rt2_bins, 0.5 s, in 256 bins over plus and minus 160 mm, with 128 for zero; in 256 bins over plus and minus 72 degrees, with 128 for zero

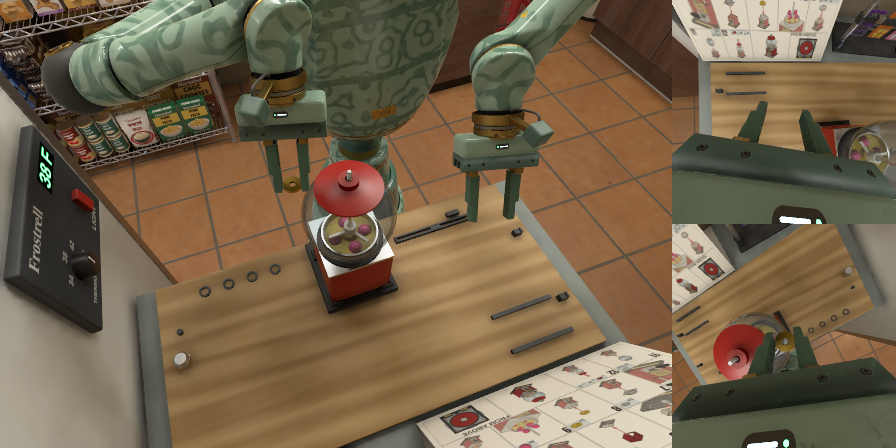R 412 -270 340, 36 -11 -93, -30 -95 0, 27. L 519 10 260, 55 -16 -82, -27 -96 0, 46. Base. Camera 787 -321 792, -53 16 -84, 34 94 -4

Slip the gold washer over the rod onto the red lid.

0 125 153 144 128 128 153 253 128 128 128 128 128 128 148 128 128 128
